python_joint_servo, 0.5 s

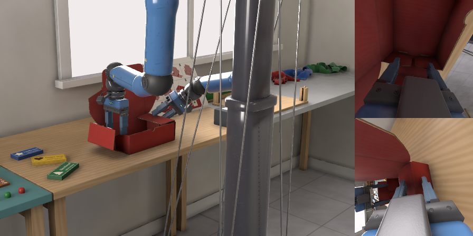R joints 6 -15 90 56 -51 -20, 437 -111 84, 55 59 -59, 1 -71 -70, 42. L joints -14 -2 94 -1 -92 -76, 413 133 86, 1 1 -100, -100 -1 -1, 74. Torso joints 832. Base. Camera -1091 1334 675, 67 -69 -27, -71 -70 1
right.servo_j([0.109, -0.264, 1.565, 0.969, -0.898, -0.346])
right.gripper.move(0.042)
left.servo_j([-0.247, -0.032, 1.646, -0.012, -1.610, -1.319])
left.gripper.move(0.074)
torso.move(0.832)
base.move(0.000, 0.000, 0.000)

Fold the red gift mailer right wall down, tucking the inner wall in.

right.servo_j([-0.328, -0.244, 1.597, -0.002, -0.732, 0.388])
left.servo_j([-0.240, -0.024, 1.613, -0.007, -1.594, -1.326])
